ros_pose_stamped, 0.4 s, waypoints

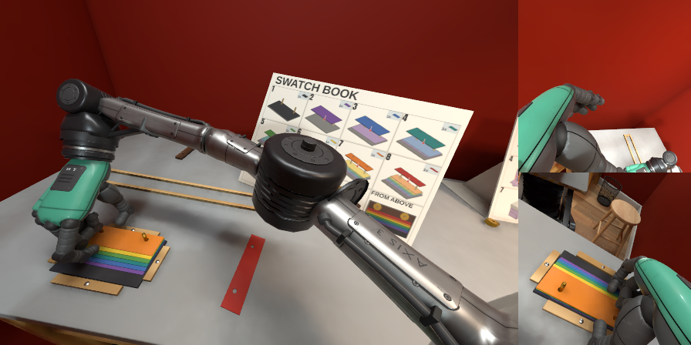R 496 119 12, -6 -13 -99, -90 44 -1, 24, tips 17 19 106, 16 74 108, 6 44 70, -10 40 62, -21 39 56. L 238 329 386, 80 -49 -36, -48 -87 10, 96, tips 15 12 123, 21 -106 124, 4 -106 125, -13 -107 122, -28 -104 102. Base. Head -20 14. Camera 258 -32 306, 75 -33 -57, -32 -94 13
right_pose: {position: {x: 0.4956, y: 0.1187, z: 0.0118}, orientation: {x: 0.527, y: -0.847, z: 0.041, w: 0.058}}
right_gripper: {position: 0.0244}
right_thumb: {thumb_x: 0.0166, thumb_y: 0.0195, thumb_z: 0.1064}
right_index: {index_x: 0.0164, index_y: 0.0737, index_z: 0.1077}
right_middle: {middle_x: 0.0063, middle_y: 0.0441, middle_z: 0.0700}
right_ring: {ring_x: -0.0101, ring_y: 0.0404, ring_z: 0.0616}
right_little: {little_x: -0.0213, little_y: 0.0391, little_z: 0.0564}
left_pose: {position: {x: 0.2382, y: 0.3288, z: 0.3861}, orientation: {x: 0.806, y: -0.179, z: 0.534, w: 0.183}}
left_gripper: {position: 0.0960}
left_thumb: {thumb_x: 0.0151, thumb_y: 0.0120, thumb_z: 0.1231}
left_index: {index_x: 0.0211, index_y: -0.1057, index_z: 0.1242}
left_middle: {middle_x: 0.0040, middle_y: -0.1062, middle_z: 0.1253}
left_ring: {ring_x: -0.0126, ring_y: -0.1069, ring_z: 0.1215}
left_little: {little_x: -0.0281, little_y: -0.1044, little_z: 0.1022}
base: {forward: 0.0000, left: 0.0000, turn_left: 0.000}
head: {pan: -0.350, tilt: 0.250}

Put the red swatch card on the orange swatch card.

right_pose: {position: {x: 0.4940, y: 0.1139, z: 0.0368}, orientation: {x: 0.526, y: -0.848, z: 0.041, w: 0.052}}
right_gripper: {position: 0.0217}
right_thumb: {thumb_x: 0.0167, thumb_y: 0.0206, thumb_z: 0.1062}
right_index: {index_x: 0.0164, index_y: 0.0718, index_z: 0.1077}
right_middle: {middle_x: 0.0063, middle_y: 0.0437, middle_z: 0.0736}
right_ring: {ring_x: -0.0102, ring_y: 0.0403, ring_z: 0.0659}
right_little: {little_x: -0.0211, little_y: 0.0387, little_z: 0.0590}
left_pose: {position: {x: 0.2381, y: 0.3284, z: 0.3859}, orientation: {x: 0.806, y: -0.179, z: 0.534, w: 0.183}}
base: {forward: -0.0002, left: -0.0004, turn_left: 0.000}
head: {pan: -0.348, tilt: 0.250}
